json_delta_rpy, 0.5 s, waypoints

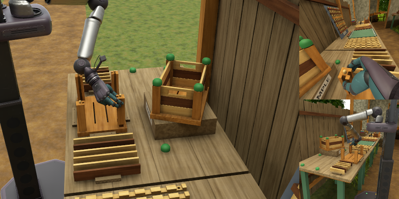R 358 -351 159, 69 -22 -69, -30 -95 0, 27, tips 16 25 124, 24 66 125, 6 67 125, -10 43 56, -22 42 51. Base. Camera -93 -1647 977, 36 78 -51, 91 -42 1

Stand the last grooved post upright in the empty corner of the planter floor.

{"arm": {"position": {"x": 0.8, "y": -0.1, "z": -18.8}, "rotation": {"roll": 0.2, "pitch": 0.1, "yaw": 0.0}, "grip": 0.12, "thumb": {"thumb_x": 3.0, "thumb_y": 38.5, "thumb_z": -16.0}, "index": {"index_x": -3.1, "index_y": -22.0, "index_z": -8.0}, "middle": {"middle_x": -1.0, "middle_y": -21.0, "middle_z": -10.0}, "ring": {"ring_x": -0.1, "ring_y": 0.2, "ring_z": -0.1}, "little": {"little_x": 0.4, "little_y": 0.0, "little_z": -0.1}}, "base": {"forward": -0.4, "left": -0.5, "turn_left": 0.0}}
